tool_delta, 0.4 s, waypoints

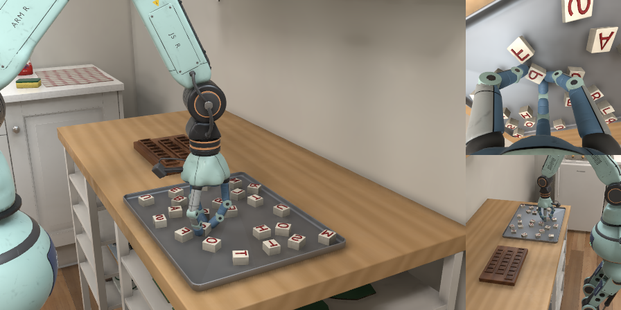R -57 473 942, -1 100 0, 38 1 93, 21, tips 0 -35 147, 9 5 147, -9 5 147. Base. Camera 1377, 0 33 94, 100 1 0

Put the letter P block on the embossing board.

R505509473499500493485t500505499i497496498m503496499 B500500500
